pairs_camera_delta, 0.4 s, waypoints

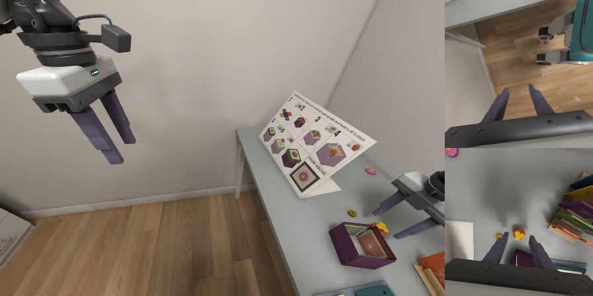R 505 228 449, -1 76 65, 14 65 -75, 57. L -219 0 325, 0 76 65, 5 65 -75, 54. Base. Camera 1314, 0 -76 -65

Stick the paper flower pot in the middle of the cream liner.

R: position x=+0 y=+34 z=+29 rotation rx=-0.1 ry=+0.3 rz=-0.3 | base forward=+0 left=+0 turn_left=+0.0
